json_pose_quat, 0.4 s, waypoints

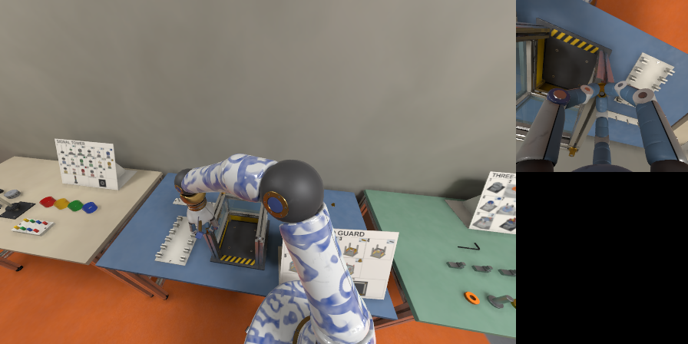R 324 408 257, -1 -1 -100, 13 99 -1, 8, tips 0 -12 146, 11 6 145, -10 5 145. Base. Camera 23 164 852, 73 12 -67, 16 -99 0
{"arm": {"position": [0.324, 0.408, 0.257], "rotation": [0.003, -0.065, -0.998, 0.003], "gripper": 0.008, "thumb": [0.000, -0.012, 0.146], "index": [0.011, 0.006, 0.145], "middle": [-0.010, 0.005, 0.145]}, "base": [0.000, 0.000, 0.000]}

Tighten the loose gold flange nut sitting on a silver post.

{"arm": {"position": [0.323, 0.408, 0.258], "rotation": [0.000, -0.491, -0.871, 0.003], "gripper": 0.000, "thumb": [0.000, -0.001, 0.140], "index": [-0.003, -0.002, 0.137], "middle": [0.004, -0.002, 0.137]}}
